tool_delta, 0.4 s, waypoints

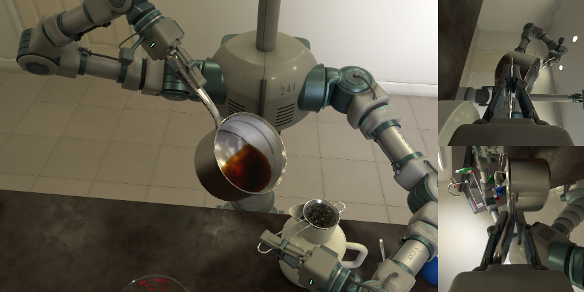R -49 497 684, 61 67 -42, -56 74 37, 17. L 96 697 437, -80 -1 60, 0 -100 -1, 1. Base. Camera 905, 0 71 71, 100 0 0

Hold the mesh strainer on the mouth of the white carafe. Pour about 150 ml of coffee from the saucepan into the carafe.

R475446519490508508483 L500499500500500501499
